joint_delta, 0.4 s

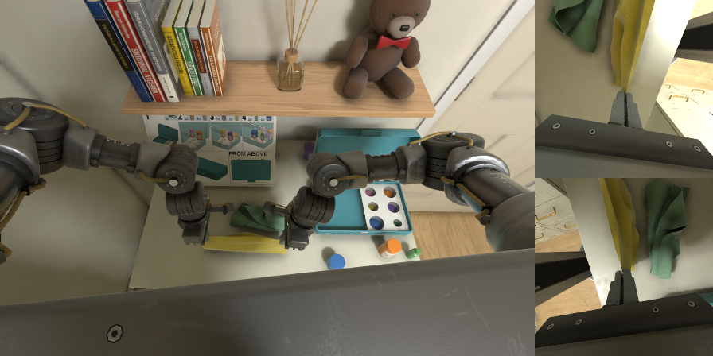R joints 53 24 -95 112 -64 -33 84, 314 -74 908, -7 27 -96, 99 -13 -10, 2. L joints 72 18 -119 108 -63 -20 79, 347 150 908, -11 2 -99, -98 14 11, 2. Torso joints 940. Base. Head -6 60. Camera 116 -6 1619, 49 -5 -87, -10 -99 0

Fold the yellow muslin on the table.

R424488459510569322460498 L436502457536544324517498 B500500500
